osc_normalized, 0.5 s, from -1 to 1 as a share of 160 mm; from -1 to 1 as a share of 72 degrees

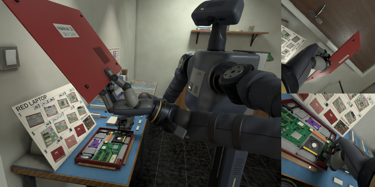R 431 -151 35, 1 1 -100, 97 -25 0, 0, tips 18 36 106, 18 59 106, 7 43 70, -10 40 63, -21 39 57. L 482 321 443, 49 -14 86, -86 3 50, 0, tips 15 -41 124, 22 -53 125, 3 -51 125, -12 -49 118, -28 -53 108. Base. Camera 445 724 522, -11 -95 -29, -99 10 4

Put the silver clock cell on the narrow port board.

[0.001, -0.002, 0.096, 0.000, 0.000, 0.000, 0.73, 0.004, -0.001, 0.001, 0.000, 0.000, 0.000, 0.000, -0.001, 0.027, 0.002, -0.003, 0.008, -0.002, 0.001, 0.010, 0.000, 0.000, 0.000, 0.000, 0.000, 0.000, 1.00, 0.000, 0.000, 0.000, 0.000, 0.000, 0.000, 0.000, 0.000, 0.000, 0.000, 0.000, 0.000, 0.000, 0.000, 0.000, 0.000, 0.000, 0.000]
